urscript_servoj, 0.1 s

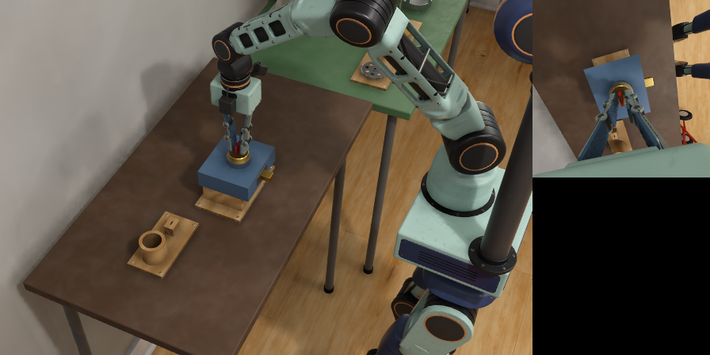R joints -30 35 -34 101 24 51 73, 527 42 153, 0 -1 -100, -100 -6 0, 17. Torso joints 436. Base. Camera -105 1085 1299, 33 -61 -72, -88 -47 0
servoj([-0.5319, 0.6192, -0.5912, 1.7585, 0.4214, 0.8919, 1.2736])
rq_move(224)
set_torso([0.436])
set_base([0.000, 0.000, 0.0000])

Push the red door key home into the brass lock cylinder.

servoj([-0.5346, 0.6123, -0.5946, 1.7565, 0.4165, 0.8998, 1.2770])
